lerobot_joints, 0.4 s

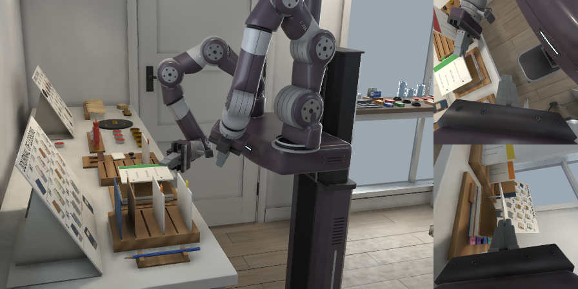R joints 14 47 59 105 -60 -103 61, 371 -72 946, 72 69 -4, 0 6 100, 3. L joints 8 -11 41 137 65 35 -19, 242 97 1006, 3 -52 -85, -77 54 -36, 0. Torso joints 752. Base. Camera 645 1284 1426, -30 -91 -28, -95 30 3
{"right_j1.pos": 13.9, "right_j2.pos": 46.8, "right_j3.pos": 58.6, "right_j4.pos": 104.5, "right_j5.pos": -60.3, "right_j6.pos": -103.3, "right_j7.pos": 61.4, "right_grip.pos": 3, "left_j1.pos": 8.1, "left_j2.pos": -10.8, "left_j3.pos": 40.6, "left_j4.pos": 136.6, "left_j5.pos": 64.9, "left_j6.pos": 35.3, "left_j7.pos": -18.7, "left_grip.pos": 0, "t1.pos": 751.9, "forward.pos": 0.0, "left.pos": 0.0, "turn_left.pos": 0.0}

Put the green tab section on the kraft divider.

{"right_j1.pos": 13.8, "right_j2.pos": 48.1, "right_j3.pos": 58.7, "right_j4.pos": 103.4, "right_j5.pos": -60.2, "right_j6.pos": -103.1, "right_j7.pos": 61.4, "right_grip.pos": 0, "left_j1.pos": 8.1, "left_j2.pos": -10.9, "left_j3.pos": 40.6, "left_j4.pos": 136.6, "left_j5.pos": 65.0, "left_j6.pos": 35.3, "left_j7.pos": -18.8, "left_grip.pos": 0, "t1.pos": 751.9, "forward.pos": 0.0, "left.pos": 0.0, "turn_left.pos": 0.0}
